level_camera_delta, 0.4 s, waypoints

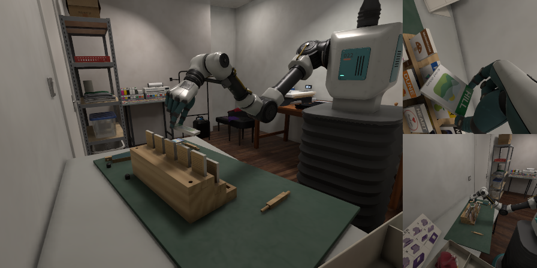R -84 154 643, -38 93 -2, -27 -14 -95, 34, tips 15 13 124, 15 79 125, 6 45 62, -10 43 56, -22 41 51. Base. Camera 387, -1 29 96, 100 4 0

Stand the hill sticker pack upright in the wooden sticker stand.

R505496505500500501485t501516498i501486498m500500500r500500500l501500501 B499500500
